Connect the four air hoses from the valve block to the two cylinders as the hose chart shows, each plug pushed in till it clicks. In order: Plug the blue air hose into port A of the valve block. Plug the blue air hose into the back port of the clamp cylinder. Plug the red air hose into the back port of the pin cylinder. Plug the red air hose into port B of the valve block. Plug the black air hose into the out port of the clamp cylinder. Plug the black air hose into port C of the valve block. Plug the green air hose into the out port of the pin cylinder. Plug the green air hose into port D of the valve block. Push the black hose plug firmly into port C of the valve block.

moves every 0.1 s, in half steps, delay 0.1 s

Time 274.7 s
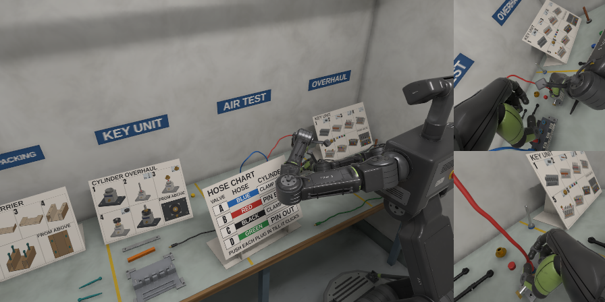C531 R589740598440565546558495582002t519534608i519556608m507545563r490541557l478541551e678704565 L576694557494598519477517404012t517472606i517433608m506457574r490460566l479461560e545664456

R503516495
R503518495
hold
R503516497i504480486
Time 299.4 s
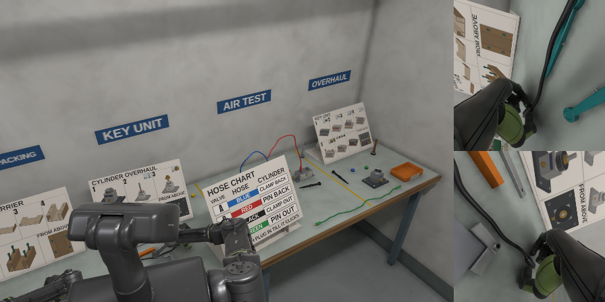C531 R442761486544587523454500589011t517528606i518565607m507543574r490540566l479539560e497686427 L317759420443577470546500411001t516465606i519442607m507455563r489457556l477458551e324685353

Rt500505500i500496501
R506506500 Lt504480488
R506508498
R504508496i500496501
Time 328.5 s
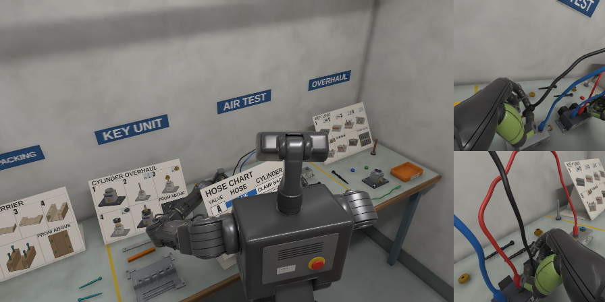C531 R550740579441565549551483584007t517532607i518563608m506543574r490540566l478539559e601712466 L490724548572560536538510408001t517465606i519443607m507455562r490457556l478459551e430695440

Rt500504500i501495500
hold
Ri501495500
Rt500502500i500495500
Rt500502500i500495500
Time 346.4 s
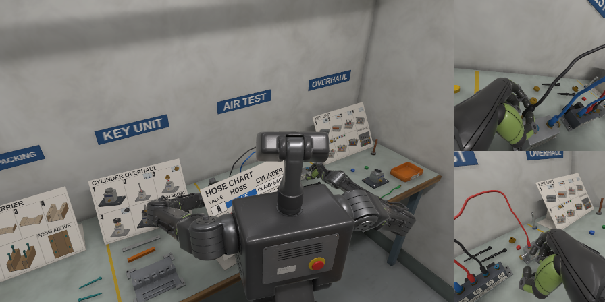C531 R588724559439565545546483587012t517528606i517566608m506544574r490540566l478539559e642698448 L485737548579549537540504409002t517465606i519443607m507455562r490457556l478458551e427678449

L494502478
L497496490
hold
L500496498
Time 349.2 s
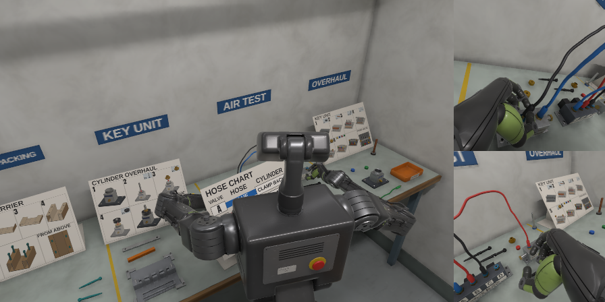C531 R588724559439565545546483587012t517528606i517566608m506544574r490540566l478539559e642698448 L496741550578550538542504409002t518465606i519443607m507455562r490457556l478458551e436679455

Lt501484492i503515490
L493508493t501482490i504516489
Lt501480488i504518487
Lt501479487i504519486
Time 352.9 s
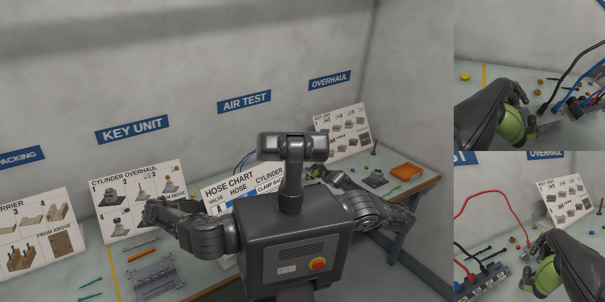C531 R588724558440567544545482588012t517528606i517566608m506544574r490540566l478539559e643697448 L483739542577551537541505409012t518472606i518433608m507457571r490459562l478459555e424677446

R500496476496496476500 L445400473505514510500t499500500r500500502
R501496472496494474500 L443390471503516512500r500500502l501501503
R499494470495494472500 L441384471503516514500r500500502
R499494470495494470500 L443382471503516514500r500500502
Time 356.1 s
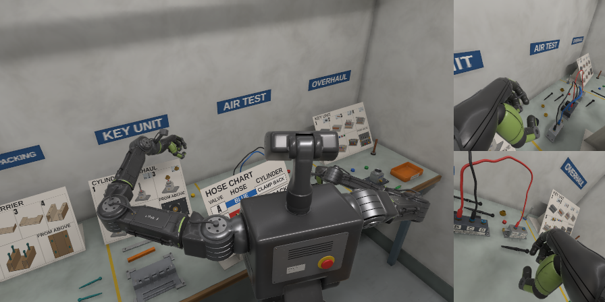C531 R599724541494596529514472595012t517528606i517566608m506544574r490540566l478539559e658686453 L449661521567573517502520402012t517472606i517434608m507457574r490459566l478461560e412649416

B496461510
B495455511
B495451511
B494447512
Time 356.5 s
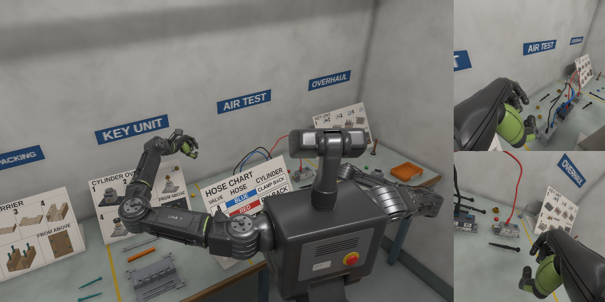C531 R610724544493596528512473595012t517528606i517566608m506544574r490540566l478539559e669686458 L461661520566572519505520402012t517472606i517434608m507457574r490459566l478461560e425649414

B494443513
B494440514
B493437514
B493435515
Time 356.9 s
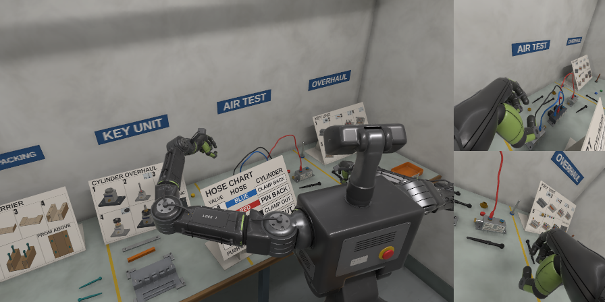C531 R632724550492596528507473596012t517528606i517566608m506544574r490540566l478539559e697686468 L484661520565573522509520403012t517472606i517434608m507457574r490459566l478461560e455649412

B493433516
B493432516
B493431516
B493430516
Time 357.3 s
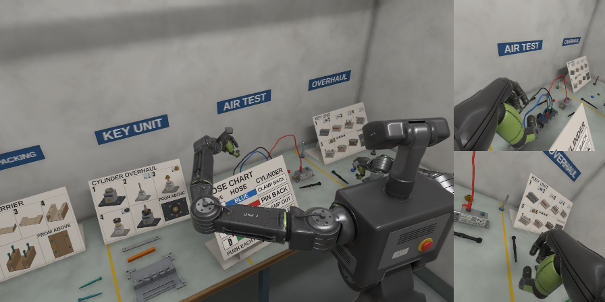C531 R651724557491596528503473596012t517528606i517566608m506544574r490540566l478539559e716686476 L504661520564573524513520403012t517472606i517434608m507457574r490459566l478461560e476649412

B493430516
B493431516
B493433515
B493435515
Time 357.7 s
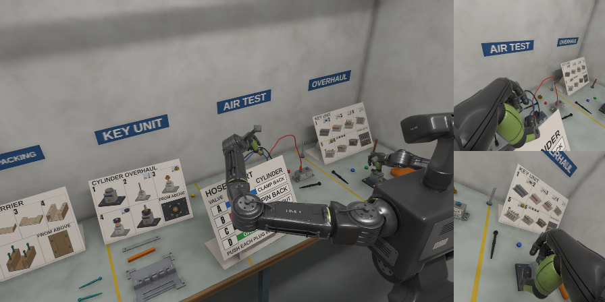C531 R673724566489596527499473596012t517528606i517566608m506544574r490540566l478539559e742686488 L528661522563573527518520404012t517472606i517434608m507457574r490459566l478461560e505649412

B494437514
B494439514
B494443513
B494446513
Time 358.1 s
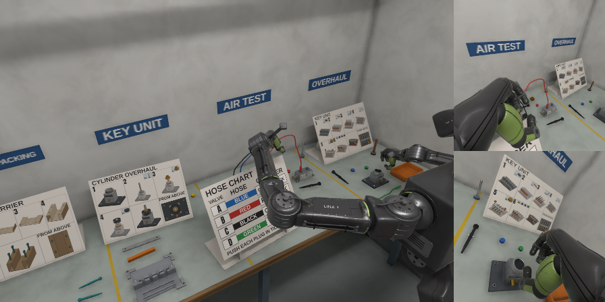C531 R692724575488596527495473596012t517528606i517566608m506544574r490540566l478539559e765686500 L550661525562573530522520405012t517472606i517434608m507457574r490459566l478461560e532649414

B495450512
B495455510
B496460509
B496465508
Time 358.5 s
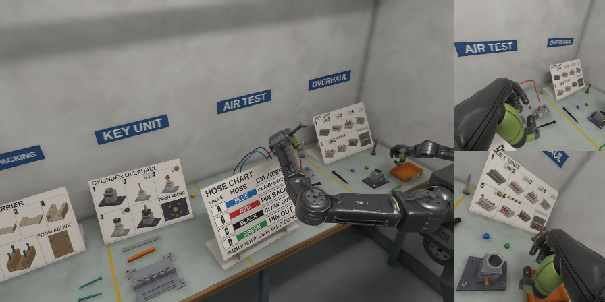C531 R709724583487596526491473596012t517528606i517566608m506544574r490540566l478539559e786686512 L568660528561573532526520406012t517472606i517434608m507457574r490459566l478461560e557649417

B497471507
B498477505
B498482504
B498488503
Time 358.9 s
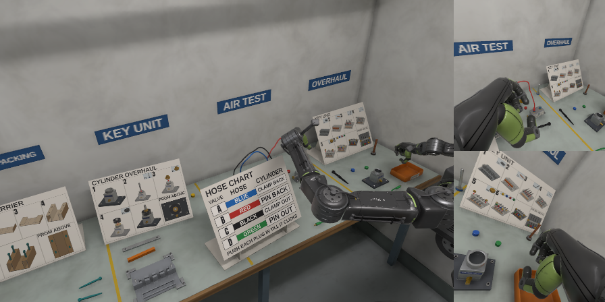C531 R716724587486596526490473596012t517528606i517566608m506544574r490540566l478539559e795686517 L576661530560573533527520406012t517472606i517434608m507457574r490459566l478461560e567649418

B499494502
hold
hold
hold
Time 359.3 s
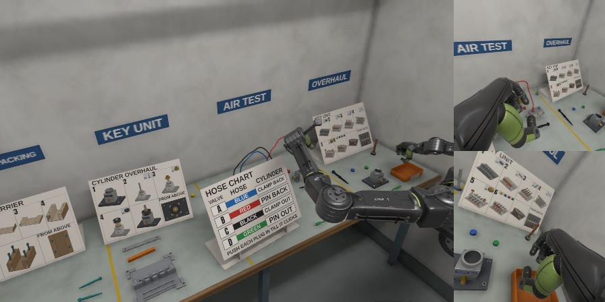C531 R716724587486596526489473596012t517528606i517566608m506544574r490540566l478539559e796686518 L577661530560573533528520406012t517472606i517434608m507457574r490459566l478461560e569649418

hold
hold
R501502496501500496500 L506514491499500508500
R498506491500498490500 L505536483497498516500
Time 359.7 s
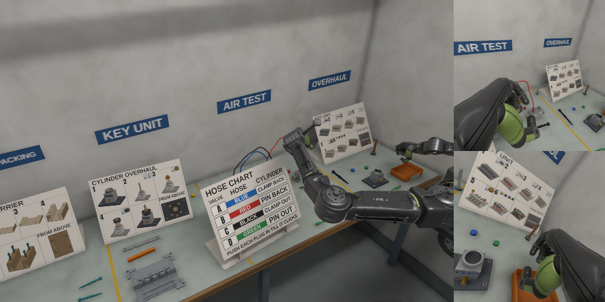C531 R717724587487596526489473596012t517528606i517566608m506544574r490540566l478539559e796686518 L577661530560573533527521406012t517472606i517434608m507457574r490459566l478461560e569649419

R494510487499496484500 L507558475494498523500
R493514482500496480500 L508572469493498529500
R494518479500496476500 L513592464489496537500
R496522477499494473500 L518604461486494544500
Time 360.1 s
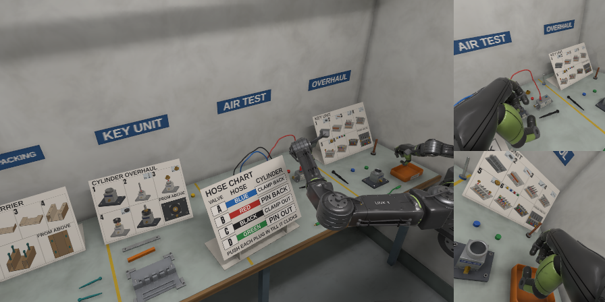C531 R716727585499597525483475595012t517528606i517566608m506544574r490540566l478539559e793688519 L577675524544584530525521406012t517472606i517434608m507457574r490459566l478461560e569650413

R499524475499492471500 L521612461483492548500
R501524474500492469500 L525614464481492547500e501506496
R501526472498490469500 L528614469479490549500e496508520
R499528471498490469500e487506506 L528614471476488552500e497516540
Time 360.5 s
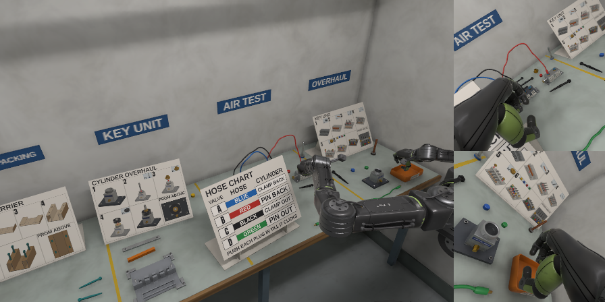C531 R716733578521595525471481594012t517528606i517566608m506544574r490540566l478539559e787692521 L581704515506598517525515404012t517472606i517434608m507457574r490459566l478461560e569652409

R499530471498490469500e476516508 L529616473474486552500e498528565
R497532471498490467500e473522505 L533614478474486552500
R497534471498488469500e473522505 L532610480472484552500
R495530475499488471500 L534598484473484548500
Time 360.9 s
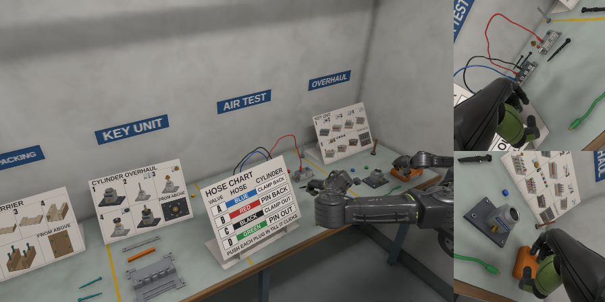C531 R716739573538589526462490592012t517528606i517566608m506544574r490540566l478539559e783695522 L586726510473596499530507405012t517472606i517434608m507457574r490459566l478461560e569657421

R494530479499490475500 L529586487476484542500
R493522482498492479500 L524566490479486535500
R494516487499494486500 L520548492485490526500
R494512489500496492500 L513532494491494517500
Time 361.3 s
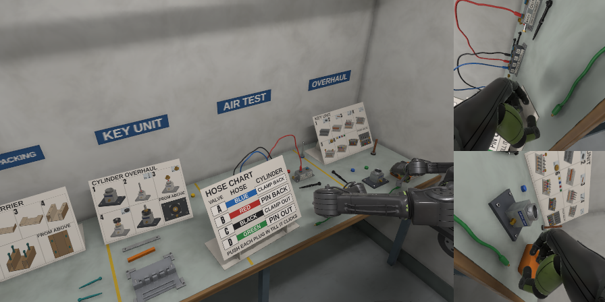C531 R715745569552581528454499589012t517528606i517566608m506544574r490540566l478539559e777699523 L591744507448582478540501409012t517472606i517434608m507457574r490459566l478461560e576671446

R497504493499498496500 L507516495494496509500
hold
R500498498
hold
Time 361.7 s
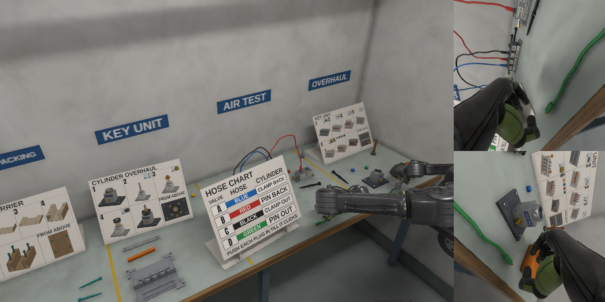C531 R715746569553580528453500588012t517528606i517566608m506544574r490540566l478539559e776700523 L592746506445580475542500409012t517472606i517434608m507457574r490459566l478461560e578673449

hold
hold
hold
L498498500
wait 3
R496518497 L506516503500498500500
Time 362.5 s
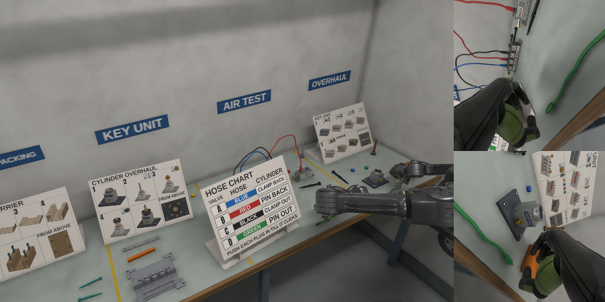C531 R715746569553580528453500588012t517528606i517566608m506544574r490540566l478539559e776700523 L591746507445580475542500409012t517472606i517434608m507457574r490459566l478461560e578673449

R491538496502502500500 L507536505500494500500e516518521
R491550494 L507546505500494500500
R494546497500502500500 L504544503500496500500
R502536500 L498536498
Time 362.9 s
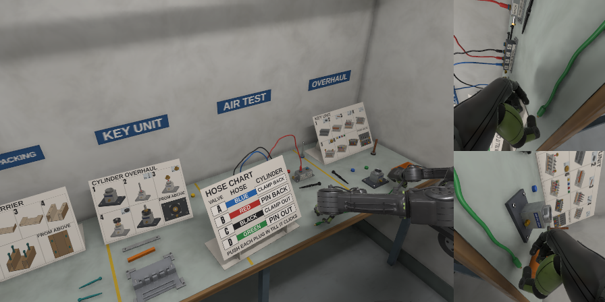C531 R713753568553580528454500589012t517528606i517566608m506544574r490540566l478539559e774703522 L592753508446580473545500411012t517472606i517434608m507457574r490459566l478461560e581676452

R508524501 L491524494
R514516503 L487516492
R513512505 L486512489
R509506504
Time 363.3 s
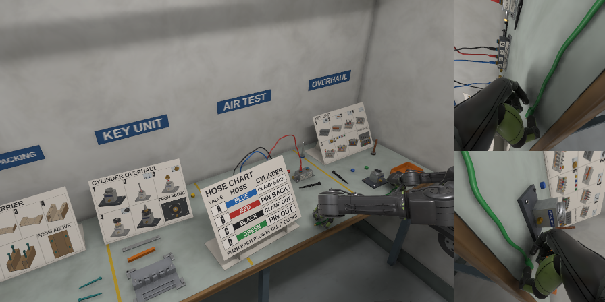C531 R715760569554580527455500589012t517528606i517566608m506544574r490540566l478539559e774704520 L591759507446580472546500411012t517472606i517434608m507457574r490459566l478461560e582680452

hold
L500502498
hold
Rt500504500i500495500 Lt500495501i500504501
R502504498 L500504498
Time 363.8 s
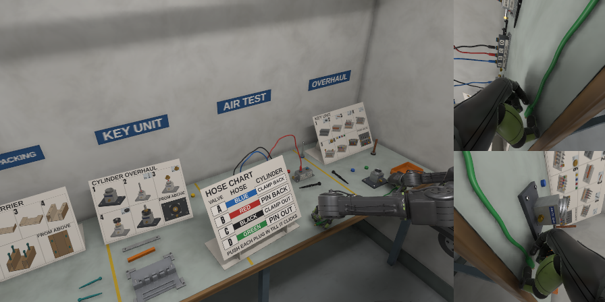C531 R716760569553580527455500589012t517528606i518566607m506544574r490540566l478539559e775704520 L590760507446580473545500411011t517472606i518435607m507457574r490459566l478461560e582680451

R502508498t500504500 L500508498
Ri500496500 Lt501498500i501505501
Ri501496501
Rt501502501 Lt501498500
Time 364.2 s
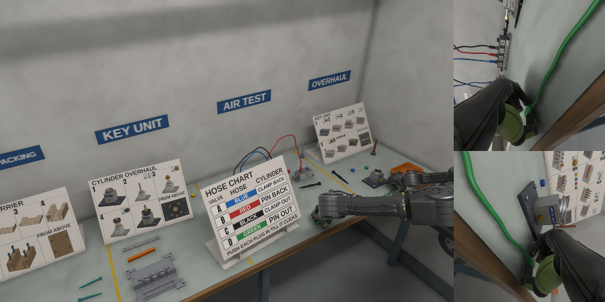C531 R716761570553580528455499589005t517532606i518561607m506544574r490540566l478539559e775704520 L589760507446580473546501411004t517467606i518439607m507457574r490459566l478461560e582680451

Rt501503501i501496501 Lt501498500i501505500
R501508494498500498500i500496501 Lt500497500
Rt501500500i500496501 Lt501502500i499500500
Rt502506496i501494497m500500499r500500499l501500499 Lt501494496i501507496m500500499r500500498l500500499
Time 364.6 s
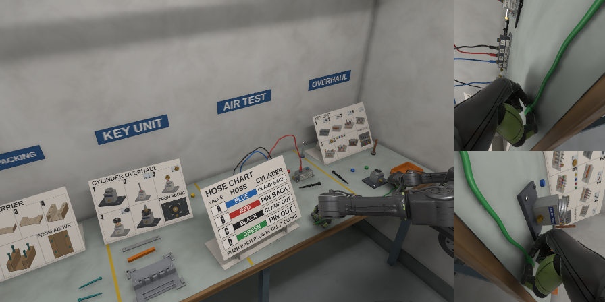C531 R715760570553580528455499589002t517534607i518559608m506544574r490540566l478539559e774704520 L589760507446580473546501411002t517466607i519441607m507457574r490459566l478461560e582680451

Rt503515491i503486491m500500497r500500497l501500497 Lt503485491i503514491m500500497r500500497l501500497
Rt503521487i504481487 Lt503479487i504519488
Rm500500497r500500497 Lt503480488m500500497r500500497l501499497
Rt503521487i504480487m500500497r500500497l501500498 Li504520489m500500497r500500497l501499497
